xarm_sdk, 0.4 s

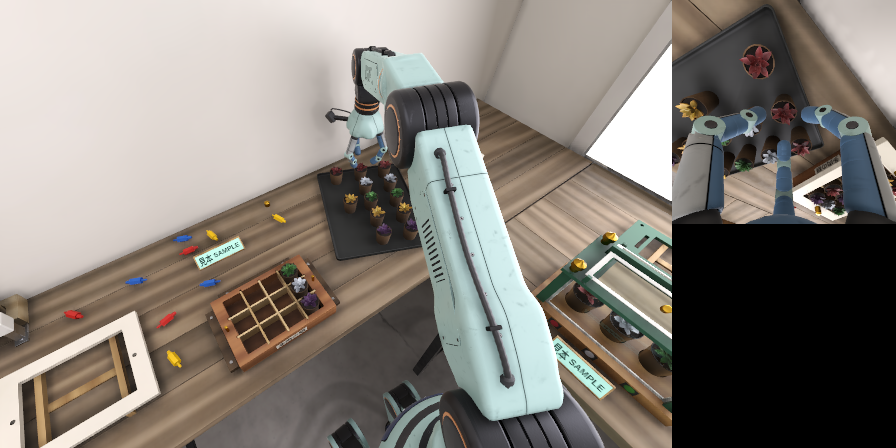R 598 -255 83, 0 1 -100, 27 -96 -1, 47, tips 0 -32 146, 27 16 147, -27 16 146. Base. Camera 39 171 657, 53 -33 -78, -52 -85 0
arm.set_servo_cartesian([598.2, -255.4, 82.9, -179.3, -0.1, 15.8])
arm.set_gripper_position(279)
arm.move_thumb(0.0, -31.8, 146.4)
arm.move_index(26.9, 15.6, 146.9)
arm.move_middle(-26.8, 15.6, 146.3)
base.move(0.0, 0.0, 0.0)

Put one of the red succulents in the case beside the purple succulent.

arm.set_servo_cartesian([598.2, -255.3, 64.8, -179.3, -0.2, 15.8])
arm.set_gripper_position(281)
arm.move_thumb(0.0, -31.8, 146.2)
arm.move_index(26.9, 15.5, 146.9)
arm.move_middle(-27.9, 16.5, 146.0)
base.move(0.1, 0.0, 0.0)
